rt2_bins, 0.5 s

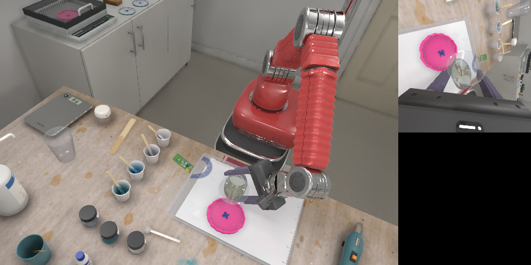R 558 33 92, -18 -62 -76, -42 -65 63, 76. Camera 1065 101 843, -64 -26 -73, -44 89 7

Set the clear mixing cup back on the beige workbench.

0 129 128 123 124 167 127 110
